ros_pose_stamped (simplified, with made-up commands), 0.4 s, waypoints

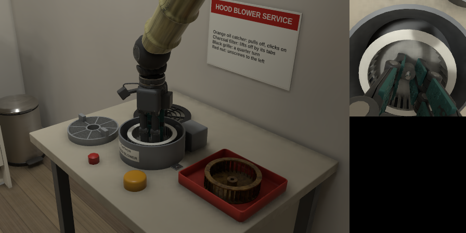R 717 -173 44, 0 0 -100, 95 30 0, 19. Camera 3 -684 532, 76 47 -44, 54 -84 2
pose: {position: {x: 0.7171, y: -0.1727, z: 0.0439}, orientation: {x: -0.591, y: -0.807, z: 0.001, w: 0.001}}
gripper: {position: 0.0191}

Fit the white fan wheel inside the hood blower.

pose: {position: {x: 0.7163, y: -0.1731, z: 0.0438}, orientation: {x: -0.591, y: -0.807, z: 0.001, w: 0.001}}
gripper: {position: 0.0469}
